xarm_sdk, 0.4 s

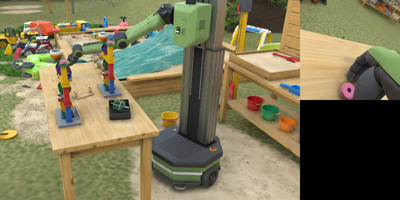R 607 -578 18, 0 0 -100, 52 -85 -1, 46, tips 15 17 125, 21 77 125, 4 78 125, -13 78 122. Base. Camera 1552 1247 776, -62 -66 -42, -73 68 1
arm.set_servo_cartesian([606.9, -577.5, 17.6, -179.6, 0.1, 31.6])
arm.set_gripper_position(403)
arm.move_thumb(14.8, 16.6, 124.6)
arm.move_index(21.5, 76.7, 125.0)
arm.move_middle(4.0, 77.5, 125.3)
arm.move_ring(-12.7, 77.6, 121.7)
base.move(0.0, 0.0, 0.0)

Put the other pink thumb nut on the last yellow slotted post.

arm.set_servo_cartesian([606.7, -577.7, 14.2, -179.7, 0.0, 31.8])
arm.set_gripper_position(294)
arm.move_thumb(14.8, 26.6, 124.6)
arm.move_index(21.5, 69.7, 125.0)
arm.move_middle(4.0, 69.5, 125.2)
arm.move_ring(-12.7, 69.6, 121.7)
